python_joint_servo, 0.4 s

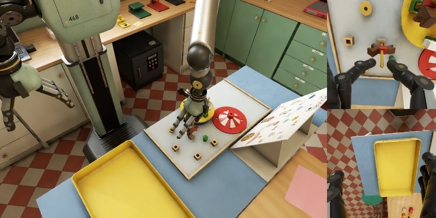R joints 145 54 -129 125 -80 29 62, 425 -298 397, 0 0 -100, 0 100 0, 126, tips 0 -75 145, 23 74 147, 0 74 147, -23 74 147. L joints 98 22 -124 84 -60 11 63, 580 158 133, 0 0 -100, 0 100 0, 18, tips 0 18 145, 23 -96 135, 0 -17 147, -23 -103 129. Torso joints 795. Base. Camera 913 -256 811, -52 40 -76, 62 78 -2
right.servo_j([2.537, 0.939, -2.249, 2.174, -1.405, 0.512, 1.090])
right.gripper.move(0.126)
right.move_thumb(0.000, -0.075, 0.145)
right.move_index(0.023, 0.074, 0.147)
right.move_middle(0.000, 0.074, 0.147)
right.move_ring(-0.023, 0.074, 0.147)
left.servo_j([1.709, 0.377, -2.169, 1.458, -1.041, 0.186, 1.095])
left.gripper.move(0.018)
left.move_thumb(0.000, 0.018, 0.145)
left.move_index(0.023, -0.096, 0.135)
left.move_middle(0.000, -0.017, 0.147)
left.move_ring(-0.023, -0.103, 0.129)
torso.move(0.795)
base.move(0.000, 0.000, 0.000)

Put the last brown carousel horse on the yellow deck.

left.servo_j([1.693, 0.373, -2.172, 1.446, -1.031, 0.178, 1.089])
left.gripper.move(0.013)
left.move_thumb(0.000, 0.015, 0.145)
left.move_index(0.023, -0.103, 0.129)
left.move_middle(0.000, -0.013, 0.147)
left.move_ring(-0.023, -0.103, 0.130)
